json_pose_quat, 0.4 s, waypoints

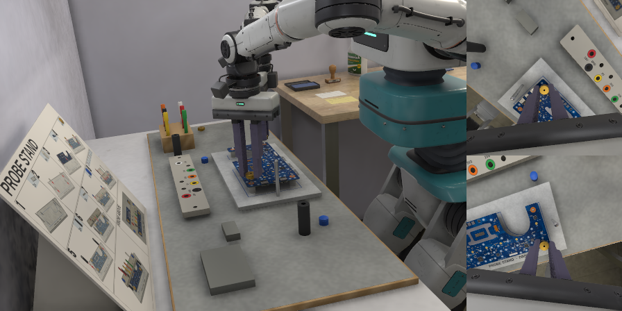R 375 -130 74, 0 0 -100, -34 -94 0, 21. L 443 105 75, 0 0 -100, 87 -50 0, 21. Base. Camera 550 1031 461, -7 -93 -35, -99 11 -9
{"right": {"position": [0.375, -0.130, 0.074], "rotation": [0.001, -0.985, 0.175, 0.001], "gripper": 0.021}, "left": {"position": [0.443, 0.105, 0.075], "rotation": [0.000, 0.866, 0.499, 0.002], "gripper": 0.021}, "base": [0.000, 0.000, 0.000]}

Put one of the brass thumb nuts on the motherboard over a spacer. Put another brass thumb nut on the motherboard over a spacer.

{"right": {"position": [0.375, -0.130, 0.068], "rotation": [0.002, -0.984, 0.176, -0.001], "gripper": 0.000}, "left": {"position": [0.443, 0.105, 0.067], "rotation": [-0.002, 0.866, 0.500, 0.001], "gripper": 0.000}, "base": [0.000, 0.000, -0.001]}
